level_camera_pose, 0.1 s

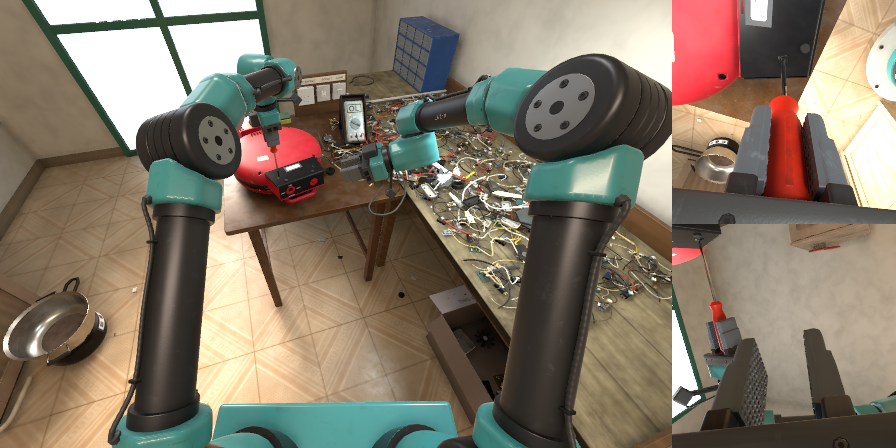R 29 458 595, -92 38 7, -8 0 -100, 29. L -195 460 750, 1 100 2, 44 1 -90, 21. Camera 739, 0 75 66, 100 0 0
R507615399408538507492500400029 L451615437501600502544501410021

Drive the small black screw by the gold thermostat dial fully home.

L451619437501600501512501401000
